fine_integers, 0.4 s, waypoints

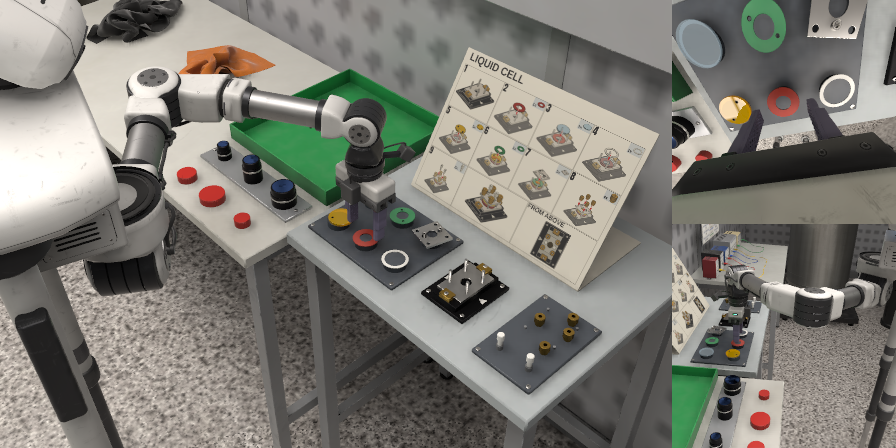R 675 130 58, 0 1 -100, 27 -96 -1, 62. Base. Camera 188 -878 1006, 30 70 -64, 91 -42 -4
67491,13042,5848,-31046,-4222,39,6182,0,0,0

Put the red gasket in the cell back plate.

67443,13204,4694,-31100,-4047,-16,6182,14,-2,1
